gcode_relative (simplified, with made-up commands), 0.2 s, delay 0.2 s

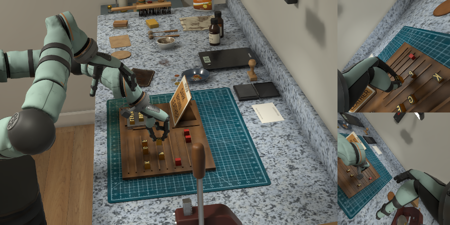R 420 -207 326, 0 0 -100, 100 0 0, 81, tips 13 -10 103, 18 89 104, 3 90 105. L 556 -66 70, -6 1 -100, -99 16 6, 3, tips 12 -28 104, 13 -51 105, 5 -37 55. Base. Camera 260 -1457 952, 20 85 -49, 96 -27 -6

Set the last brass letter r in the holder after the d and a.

T2 G91 G1 X4.5 Y39.0 Z-0.2 A0.2 B1.7 C0.0 S0.0
